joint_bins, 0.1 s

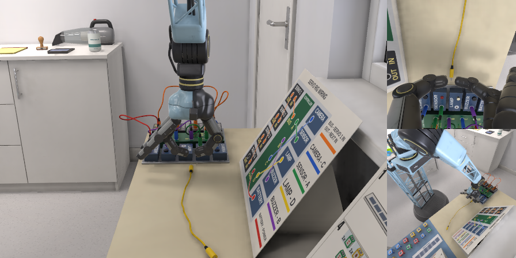R joints 25 67 39 109 105 -37 84, 647 71 48, -2 1 -100, -95 32 2, 14, tips 0 -20 158, 30 125 157, 0 17 160, -30 122 159. Torso joints 580. Base. Camera 340 -862 463, 30 89 -33, 95 -33 -2

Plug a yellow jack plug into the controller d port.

126 131 126 126 125 130 130 23 128 128 128 128 128 128 128 128 128 128 128 128 128 128 128 128
